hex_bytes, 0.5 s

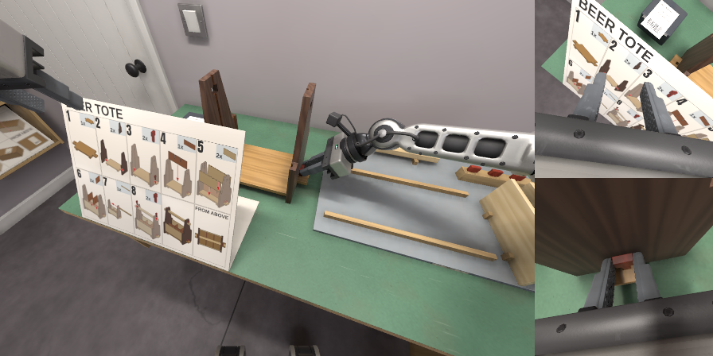R 109 393 382, -67 71 23, 32 -1 95, 23. L -311 141 271, -11 79 60, 99 2 17, 42. Base. Head 0 49. Camera 457, 0 75 66, 100 0 0

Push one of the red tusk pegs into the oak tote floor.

7877FC880800800800E278008008008008008009E6800800800800800
